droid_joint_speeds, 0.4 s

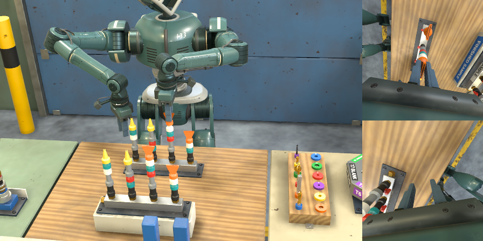R joints 117 37 -127 114 -77 65 -54, 409 -164 108, -1 -1 -100, -86 -51 1, 36. L joints 102 13 -88 70 -80 97 -38, 524 35 235, 0 -1 -100, 99 -10 0, 11. Torso joints 440. Base. Camera 2140 229 1179, -86 -8 -51, -6 100 -6

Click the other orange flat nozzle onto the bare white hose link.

[-0.01, -0.01, 0.00, -0.02, 0.01, 0.00, -0.01, 0.67, -0.07, 0.01, -0.03, 0.03, -0.04, -0.06, 0.00, 0.95, -0.001, 0.000, 0.000, 0.000]
